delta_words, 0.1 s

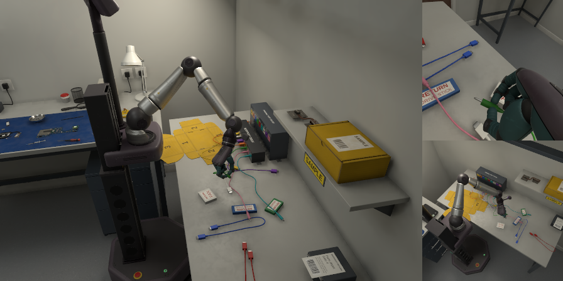R 41 870 1085, 22 95 -23, -79 4 -61, 0, tips 18 36 106, 19 56 107, 7 45 63, -10 43 56, -22 42 51. Base. Camera 1819, -2 53 85, 100 4 0

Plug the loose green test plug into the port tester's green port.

R right 14 up 42 away 58 ccw 9t502508496i502492495m500500500r500500500l501499501
